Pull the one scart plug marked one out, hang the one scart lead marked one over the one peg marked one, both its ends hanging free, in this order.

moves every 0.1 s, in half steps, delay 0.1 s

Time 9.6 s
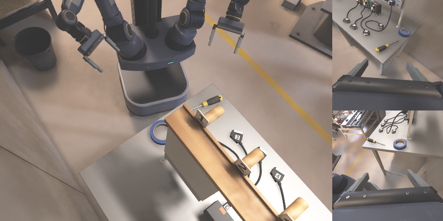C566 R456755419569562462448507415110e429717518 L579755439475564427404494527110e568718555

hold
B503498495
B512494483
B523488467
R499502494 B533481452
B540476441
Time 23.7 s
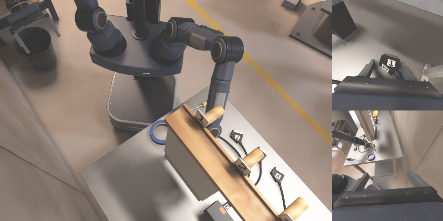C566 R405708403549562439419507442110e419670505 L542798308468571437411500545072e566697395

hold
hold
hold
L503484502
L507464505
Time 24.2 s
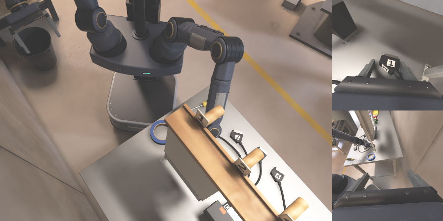C566 R405708403549562439419507442110e419670505 L543798308468571437411500545072e566697395

L509438509
L511418513500502500500
L516408516501506496500
L519414521501512488500
L523446526503522478500
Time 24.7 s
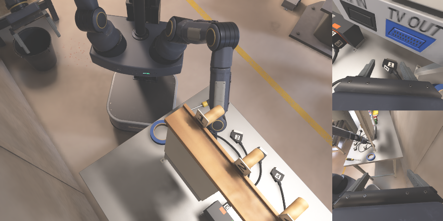C566 R405708403549562439419507442110e419670505 L545781310468571437412501547072e559685403

L525478530508532469500
L527494534509540463500
L531496539509544460500
L534496542508546457500
L536498543508548454500
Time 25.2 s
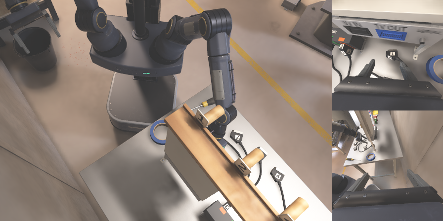C566 R405708403549562439419507442110e419670505 L552774318473583451433520571072e552679408

L536502543508548454500
L539506542510548455460
L540510543511548454500
L542514542510546455500
L543518540510546455500
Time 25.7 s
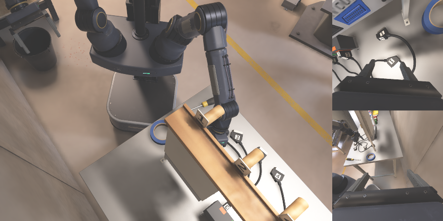C566 R405708403549562439419507442110e419670505 L563776330493594467484531594072e548676410

L544522541510548455500
L543524543508546457500
L544524541507546456500
L539522538507542459500
L536522533508536464500
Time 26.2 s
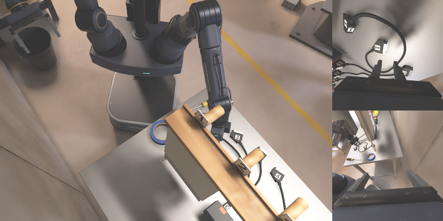C566 R405708403549562439419507442110e419670505 L574782340520594472536519591032e543674411

L530518526506530470500
L524514522505524476500
L516508516503516482500
L510504510503510490500
L505502506501506496500
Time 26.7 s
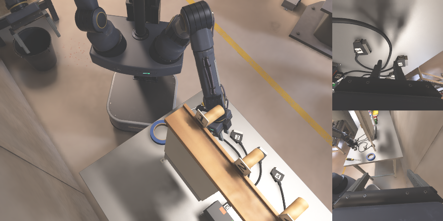C566 R405708403549562439419507442110e419670505 L581786346535589470561503579032e536675409

hold
hold
hold
L502512504500498500496
L504526505
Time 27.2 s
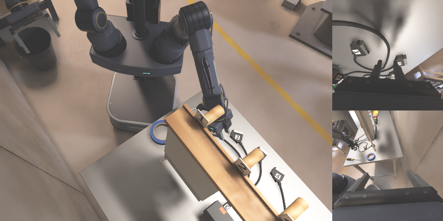C566 R405708403549562439419507442110e419670505 L582787347537588469564500577032e536675409

L504534505
L504534505
L502532504
L500528503
L500524503
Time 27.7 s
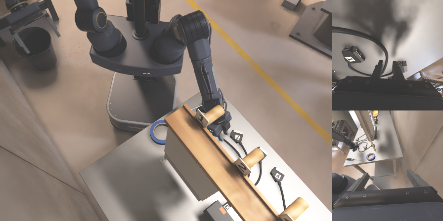C566 R405708403549562439419507442110e419670505 L583795348537588470563500577028e535680402

L500520503500498500500
L499512502
hold
L500504500502500501472
hold
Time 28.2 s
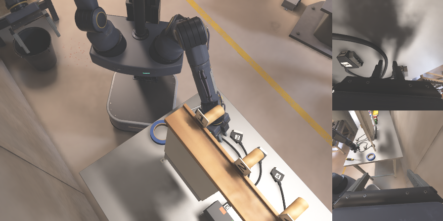C566 R405708403549562439419507442110e419670505 L583799348538588470563500578028e533682399

hold
L500504503500500500500
hold
hold
hold
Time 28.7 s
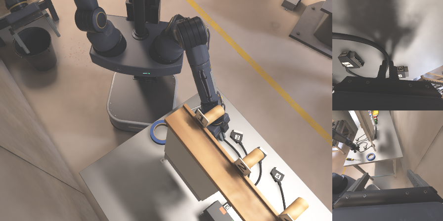C566 R405708403549562439419507442110e419670505 L583799348537588469563500578008e534682399

hold
L505488503
L505470503
L502440501500502500500
L497418500500504500500
L493404500500506500500
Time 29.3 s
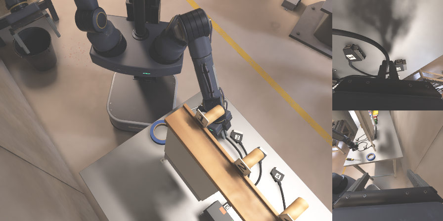C566 R405708403549562439419507442110e419670505 L583790348537588470564500577008e535678404

L488400499498506499500
L485396497497508500500
L483396496497510500500
L483398496497510500500
L481398496496510499500
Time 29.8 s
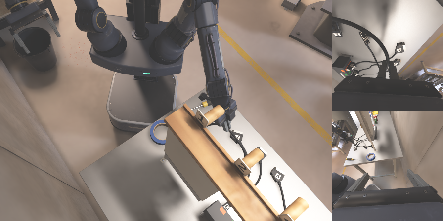C566 R405708403549562439419507442110e419670505 L580766347534588466569501573008e540666426

L482398494496510499500
L482400494497510500500
L482398494497512500500
L482398494497512500500
L482398494497510500500
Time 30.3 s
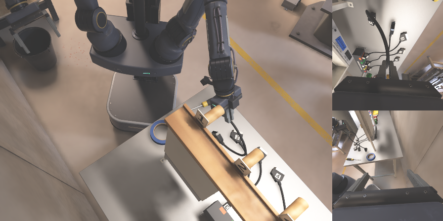C566 R405708403549562439419507442110e418670505 L574735346530586459577504564008e550663444

L479396495496510499500
L479396495496510499500
L479398495497510500500
L480398493497510500500
L482398494496512499500
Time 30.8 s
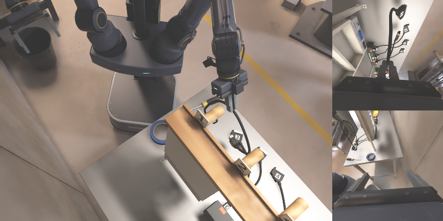C566 R405708403549562439419507442110e418670505 L569708344525585454582506556008e556664449

L479396495496512499500
L481398496497510500500
L482406494497510500500
L483414496497508500500
L490438497497506500500
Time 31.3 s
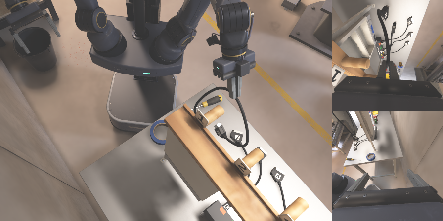C566 R405708403549562439419507442110e419670505 L564681342520584450588508547008e550663444

L494458498
L497478500498502499500
hold
L499498502
hold
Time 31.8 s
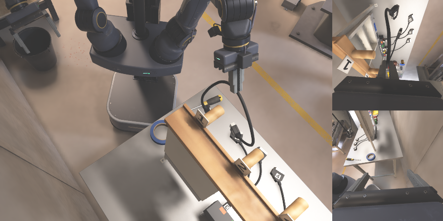C566 R405708403549562439419507442110e419670505 L562673342519584448589508545008e546663440

hold
hold
hold
hold
hold
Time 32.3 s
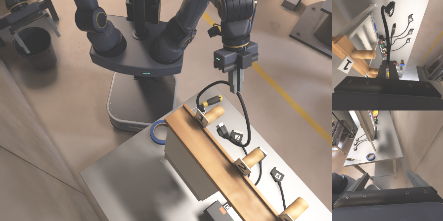C566 R405708403549562439419507442110e419670505 L562673342519583448589508545008e546663440

hold
hold
hold
L489498495
L476496485
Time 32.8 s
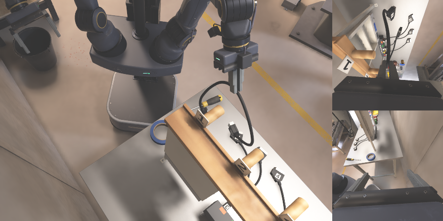C566 R405708403549562439419507442110e419670505 L562673342519583448589508545008e546663440

L464496475
L458494470
L453496469
L453496469497502500500
L460500474
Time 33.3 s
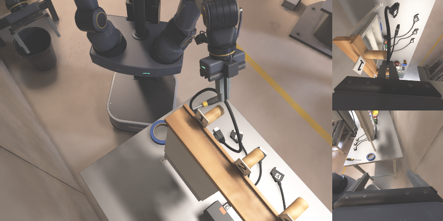C566 R405708403549562439419507442110e419670505 L551673334519584448589508545008e539664432

L469506481
L480514486
L490518493
L496518499e495496511
L499516502
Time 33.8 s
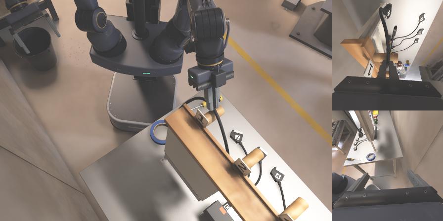C566 R405708403549562439419507442110e419670505 L545676329518583448589508545008e535665428

L499510504
hold
hold
hold
hold
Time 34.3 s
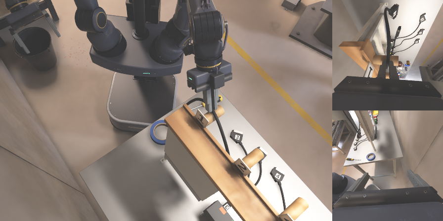C566 R405708403549562439419507442110e419670505 L545678329518583447589509544008e535664430

hold
L502500501502500501520
hold
hold
hold
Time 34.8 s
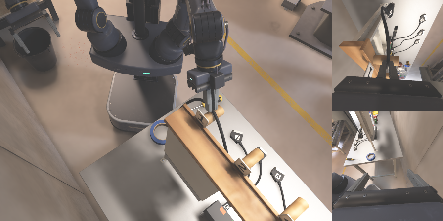C566 R405708403549562439419507442110e419670505 L545678329518583448589509544008e534665430

hold
hold
L501494506
L499480509
L500464514
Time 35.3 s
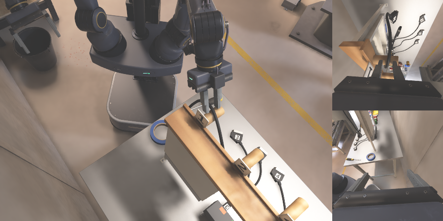C566 R405708403549562439419507442110e419670505 L545678330518583448589509545028e534665430

L504452525
L517452539
L539468555
L561486570
R502498504 L570496577
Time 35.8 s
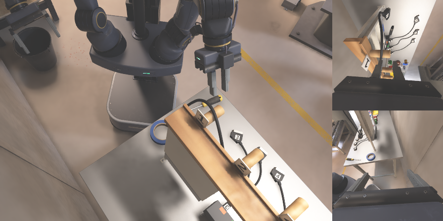C566 R405708403549562439419507442110e419670505 L550668339518583448589509544028e537664432

L570498577
L565500571500498500500
L558502561
L542500545
L527500531
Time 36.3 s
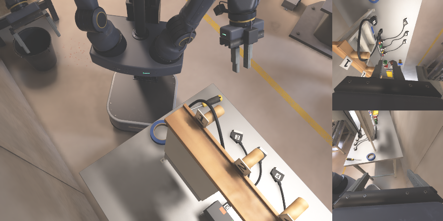C566 R405708403549562439419507442110e419670505 L566668356518583447589509545028e557664451

L510500514
hold
hold
hold
L502498501
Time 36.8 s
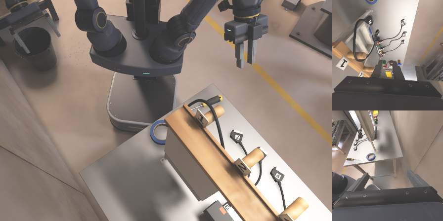C566 R405708403549562439419507442110e419670505 L569668360518583448589509545028e562666453

hold
hold
L499500502
hold
hold
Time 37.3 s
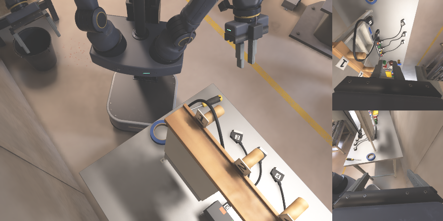C566 R405708403549562439419507442110e419670505 L569668360518583448589509545028e562666453

hold
hold
hold
hold
hold
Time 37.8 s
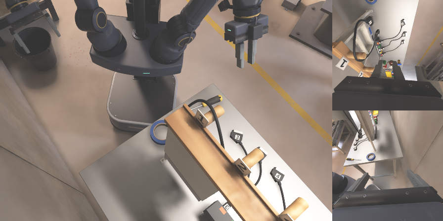C566 R405708403549562439419507442110e419670505 L569668360518583448589509545028e562666453

done
